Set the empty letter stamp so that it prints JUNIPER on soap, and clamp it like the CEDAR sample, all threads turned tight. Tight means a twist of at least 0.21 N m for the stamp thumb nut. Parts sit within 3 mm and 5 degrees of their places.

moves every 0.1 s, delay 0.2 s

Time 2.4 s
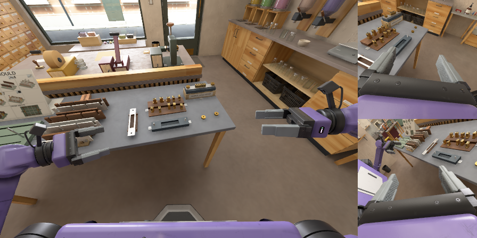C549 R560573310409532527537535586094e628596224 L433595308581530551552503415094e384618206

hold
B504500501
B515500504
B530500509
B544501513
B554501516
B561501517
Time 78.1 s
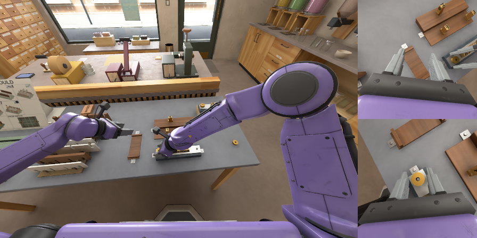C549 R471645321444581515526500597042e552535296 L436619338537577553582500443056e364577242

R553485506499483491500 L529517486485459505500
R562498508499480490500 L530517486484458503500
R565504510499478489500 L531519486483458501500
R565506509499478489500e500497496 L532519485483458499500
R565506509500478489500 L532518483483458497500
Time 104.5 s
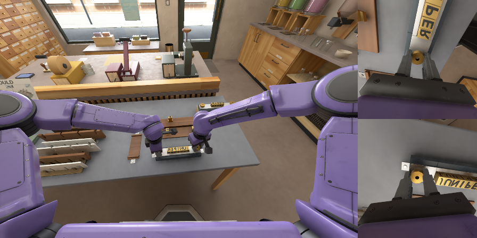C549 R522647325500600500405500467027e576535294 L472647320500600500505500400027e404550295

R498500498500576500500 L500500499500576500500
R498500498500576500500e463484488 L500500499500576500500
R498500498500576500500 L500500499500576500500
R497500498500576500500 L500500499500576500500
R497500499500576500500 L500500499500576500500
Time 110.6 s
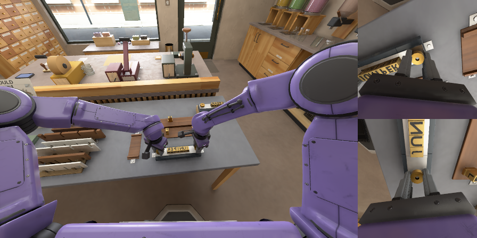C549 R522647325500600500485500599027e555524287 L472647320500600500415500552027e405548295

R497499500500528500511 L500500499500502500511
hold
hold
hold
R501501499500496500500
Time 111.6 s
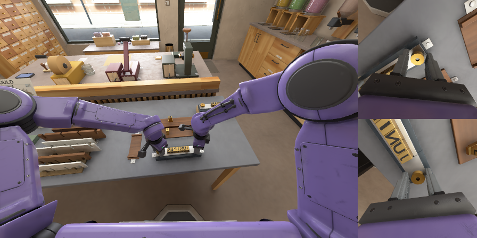C549 R522647325500600500510500600038e549523285 L473647320500600500421500562038e406548295

R500500500500424500500e538513514 L500500500500434500500
R500500500500425500500 L500500500500432500500
R500500500500425500500e538519513 L500499500500432500500e500500500
R500500501500425500500 L500500500500432500500
R500500501500425500500e536524511 L500500500500432500500
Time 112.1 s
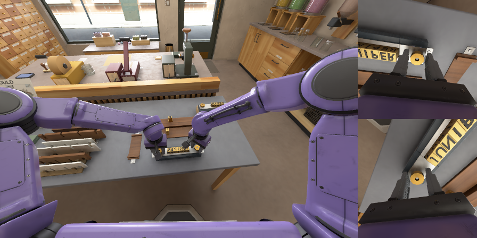C549 R522647325500600500416500555038e563528290 L473647320500600500402500483038e405549295

R500500500500424500500 L500500500500432500500
R500500500500425500500 L500500500500432500500
R500500500500424500500e529526508 L500500500500432500500
R500500500500425500500 L500500500500431500500
R500500500500424500500e525527506 L500500500500431500500
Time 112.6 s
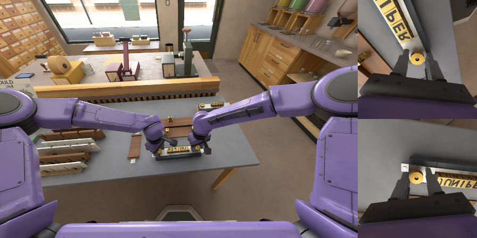C549 R522647325500600500413500451038e577537294 L473647320500600500459500409038e405549295

R501500500500425500500 L500500500500431500500
R500500500500424500500e520526504 L500500499500432500500
R500500500500428500500 L500500500500436500500
R500500500500448500500 L500500500500454500500
L500500500500474500500
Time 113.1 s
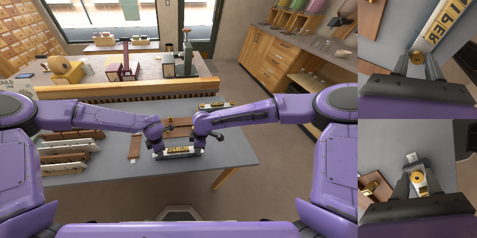C549 R522647325500600500503500400038e587548297 L473647320500600500554500416038e403551295

hold
hold
R500500500500500500500
R500500500
hold
R500500500500500500484 L500499500500501500484
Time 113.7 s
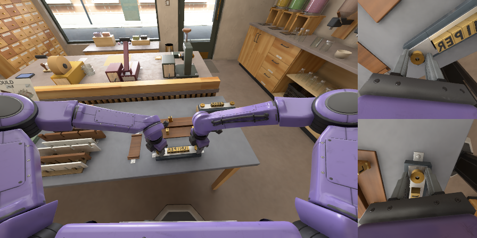C549 R522647325500600500537500407038e590552297 L473647320500600500577500437038e403552296

hold
hold
hold
R500500500500513500500 L500500500500511500500
R500500500500536500494e494491499 L500500500500532500494
R500500500500558500500 L500500500500552500500
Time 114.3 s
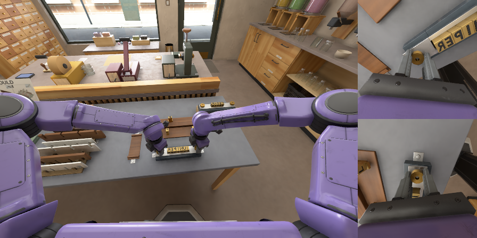C549 R522647325500600500537500407027e590552297 L473647320500600500577500436027e403552296

R500500500500571500500e485480497 L500500500500564500500
R500500500500575500500 L500500500500567500500
R500500500500576500500e479476496 L500500500500568500500
R500500499500576500500 L500500500500568500500
R499500499500576500500e474475494 L500500500500569499500
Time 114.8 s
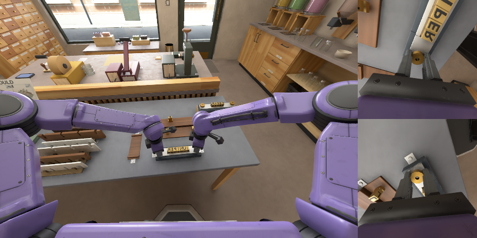C549 R522647325500600500464500407027e585545296 L472647320500600500521500402027e404551295

R499500499500576499500 L500500500500569499500
R499500499500576499500e470476491 L500500499500569499500
R499500499500576500500 L500500499500568500500
R499500499500576500500 L500500499500568500500
R498500498500575500500e464480488 L500500499500568499500
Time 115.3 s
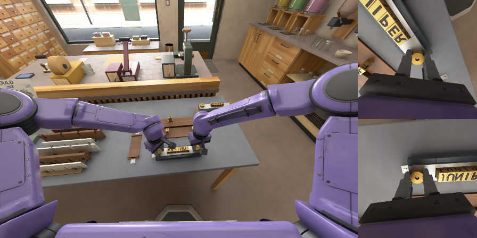C549 R522647325500600500401500489027e574534294 L472647320500600500430500428027e405549295

R498500499500575500500 L500500499500568499500
R498500499500576500500 L500500499500568499500
R498500499500576500500e463487487 L500500499500569499500
R498500499500576499500 L500500499500557500500
R498500499500576499500e465492487 L500500499500536500500
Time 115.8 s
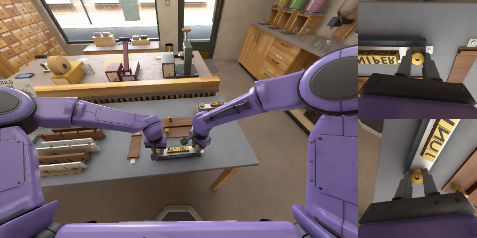C549 R522647325500600500444500583027e560526289 L472647320500600500402500518027e405548295

R498500500500563499500
R497500500501540500500
R498500500501517500511 L500500499500501500511
hold
hold
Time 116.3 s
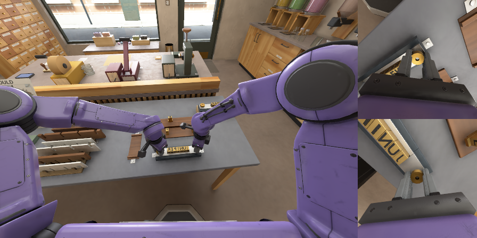C549 R523647325500600499536501593027e547523284 L472647320500600500423500564027e406547295

R499500500500500500500
R500500500500487500500
R500500500500464500500
R500500499500442500500e528505511 L500500500500488500500
R500500499499429500500 L500500500500467500500
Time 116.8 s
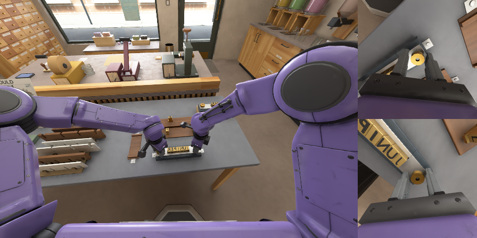C549 R522647325500600500538500593038e546523284 L473647320500600500423500564038e406547295

R500500500499425500500 L500500500500448500500
R500499501500425500500e537513514 L500500500500437500500
R500500500500425500500 L500500500500433500500
R500500500500425500500 L500500500500432500500e499500500
R500500500500424500500 L500499500500431500500
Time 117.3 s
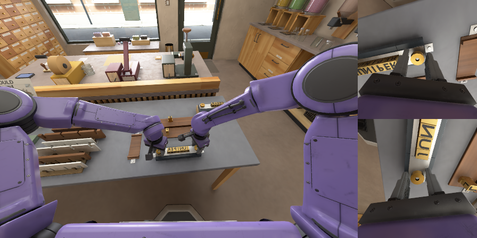C549 R522647325500600500447501585038e559526289 L472647320500600500402500522038e405548295

R500500500500424500500e536523511 L500500500500432500500
R500500500500425500500 L500500500500432500500
R500500500500425500500 L500500500500432500500
R500500500499425500500e530526508 L500500500500431500500
R500500500499424500500 L500500500500431500500
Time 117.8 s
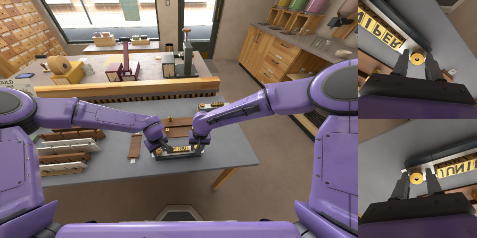C549 R522647325500600500400500492038e574534294 L473647320500600500427500431038e405549295

R501500500500424500500e526528507 L500500500500432500500
R501500500500424500500 L500500500500432500500
R500500500500425500500e520525504 L500500500500432500500
R500500500500425500500 L500500499500432500500
R500500500500438500500 L500500500500443500500
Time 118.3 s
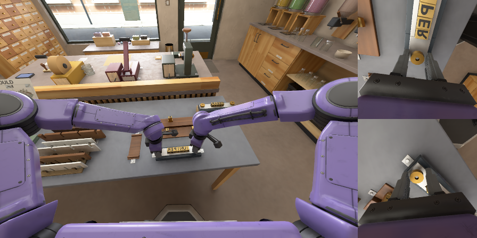C549 R522647325500600500461500408038e585545296 L473647320500600499517500401038e404551295

R500500500500460500500 L500500500500464500500
hold
hold
hold
hold
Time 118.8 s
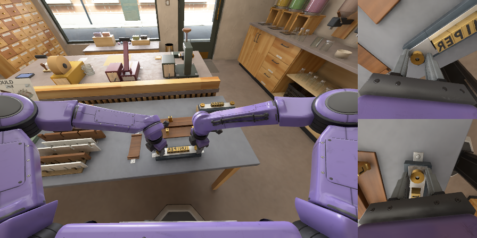C549 R522647325500600500536500407038e590551297 L473647320500600499577499436038e403552295

R500500500500501500484 L500499500500500500484
Re503502500
hold
hold
L500499500500500500494
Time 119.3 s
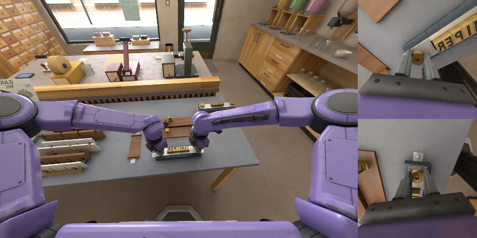C549 R522647325500600500537500407027e590552297 L473647320500600499577499436027e403552295

R500500500500500500494
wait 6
R500500500500522500500 L500498500500523500500
R500500500500544500500e491487499 L500499500500546500500
R500500500500562500500 L500499500501565500500
R500500500500567500500e485480497 L500499500501570500500
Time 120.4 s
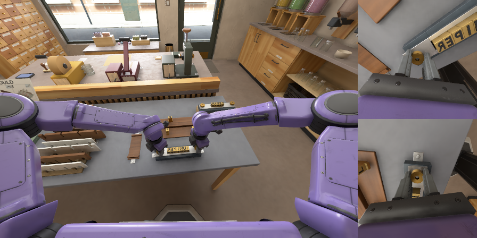C549 R522647325500600500532500405027e590552297 L473647320500600499574499433027e403552296

R500500500500569500500 L500499500500572500500
R500500500500570500500e481478496 L500499500500572500500
R500500499500570500500 L500499499500572500500
R500500499500570500500e478478495 L500499499500572500500
R500500499500569499500 L500499499500572499500
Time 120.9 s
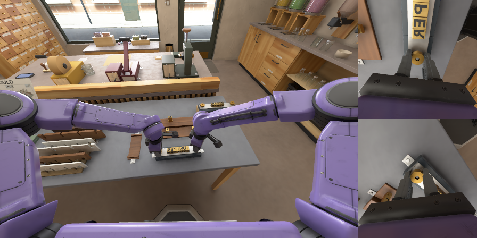C549 R522647325500600500443500418027e583543296 L472647320500600500487500401027e404550295

R499500499500569499500e473479493 L500499499500570499500
R499500498500569499500 L500499499500561499500
R499500498500570500500 L500498499500550500500
R499500498500570500500e467480490 L500498499500542500500
R498500498500570500500 L500499500500539500500
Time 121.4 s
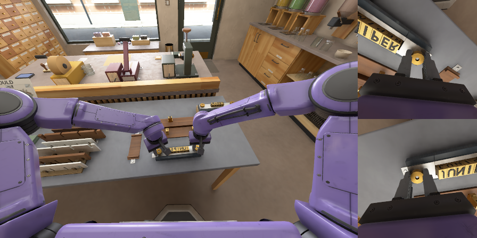C549 R522647325500600500400500503027e573534293 L472647320500600500410500457027e405549295

R498500498500569500500e467485490 L500499500500538500500
R498500499500569500500 L500499500500536500500
R498500499500569500500 L500499500500526500500
R497500499500568500500e467491488
R497500499500559499500
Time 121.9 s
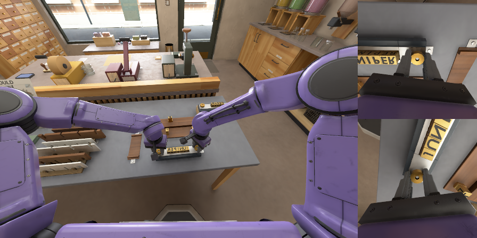C549 R523647325500600500449500586027e560526289 L472647320500600500401500512030e405548295

R497500500500549500500
R497500500500541500500
R499500500500538500500
R500500499500537500500
R501500499500535500500
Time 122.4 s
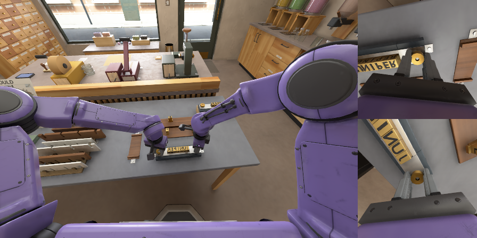C549 R522647325500600500527500596029e549523285 L473647320500600500403500525028e406548295

R500500499500525500500
hold
hold
R500500499500501500500
hold
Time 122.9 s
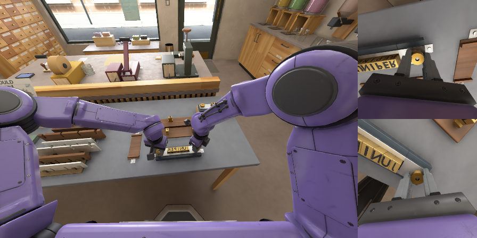C549 R522647325500600500565500576028e542523282 L473647320500600500403500525028e406548295

hold
R500500499500505500500
R500500499500511500500
R500500499500516500500
R499500499500516500500
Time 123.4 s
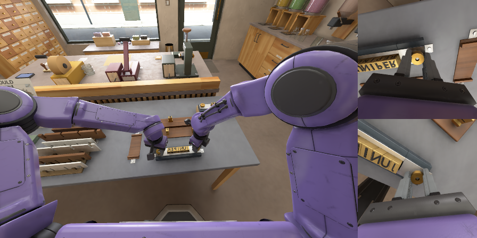C549 R522647325500600500566500575028e542523282 L473647320500600499403500525028e406548295

R499500499500513500500
hold
hold
hold
R500500499500501500516 L500500500500500499516
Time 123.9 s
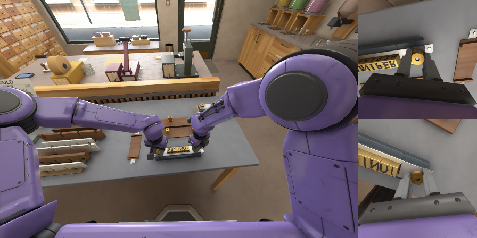C549 R522647325500600500579500562028e540523281 L472647320500600499403500525028e406548295

hold
hold
hold
R500497500 L500497500
R500482500 L500482500500499500500
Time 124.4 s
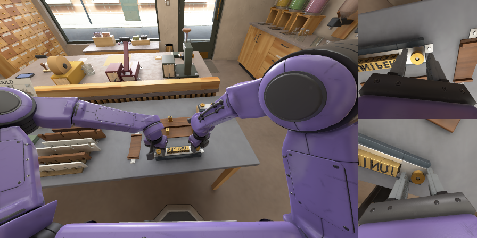C549 R522647325500600500579500561044e539523281 L473647320500600500403501525044e405548295

R502466500502498501500 L498465500500497498500
R506453501506491504500 L494453499499491492500
R512450502512483508540e535468464 L489451497497483486540
R517455503516476513540e555472466 L484456498496476480540
R520462504519472516533e575480472 L481463500496472476532
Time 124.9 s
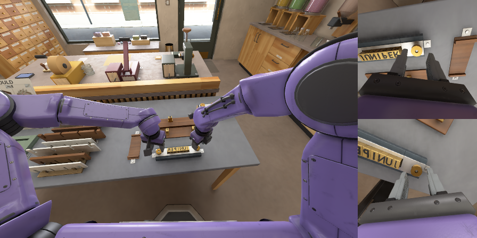C549 R523637325498600504576499565046e542518275 L471636320505600499402505519047e401545291

R520468504518470519500 L480468502498470473500
R520470503518469520500 L480470503501469473500
R520470501516469522500 L480470504504469473500
R519472499514470522500 L480471504505471475500
R513480499509479516500 L485479503504479482500
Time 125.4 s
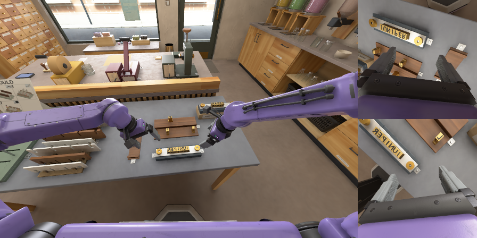C549 R531621327468592522545494589094e574511264 L464621320539592506411540480094e378553271

R507490500505488509500
R502497501 L497497502501496497500
hold
hold
hold
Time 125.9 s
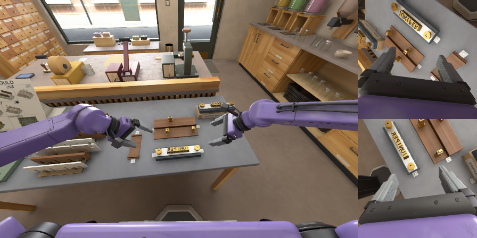C549 R535615327447582521524490597094e603522257 L459614322554582521427557463094e367565254

hold
hold
R500499500 L500501500
hold
hold
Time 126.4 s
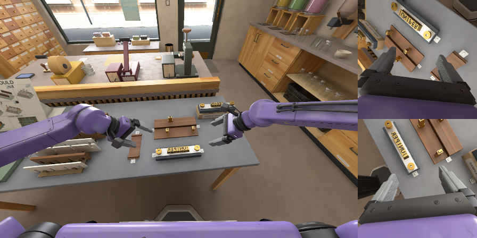C549 R535615327447582521524490597094e603522257 L459614322553582521427557463094e367565254

hold
hold
hold
hold
hold
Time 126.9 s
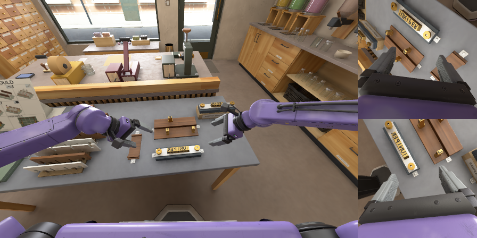C549 R536615327447582521524490597094e603522257 L459615322553582521427557463094e367565254

hold
hold
hold
hold
hold
